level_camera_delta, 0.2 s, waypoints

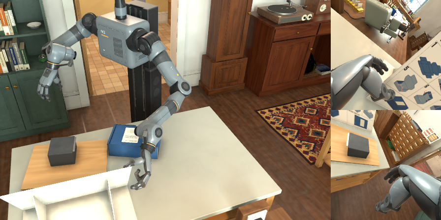R -567 837 1314, 3 98 17, -52 16 -84, 71, tips 17 3 124, 28 90 125, 6 90 125, -16 90 121. L -139 930 828, -80 33 -50, -60 -48 64, 57, tips 16 -10 123, 27 -84 125, 6 -83 125, -13 -40 67. Base. Camera 1829, 1 58 81, 100 -1 0

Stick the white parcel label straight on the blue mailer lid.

R500500500t500500500i500500500m500500500r500500500 L514499503500500500501t500500500i500500500m500500500r500500500 B500500500
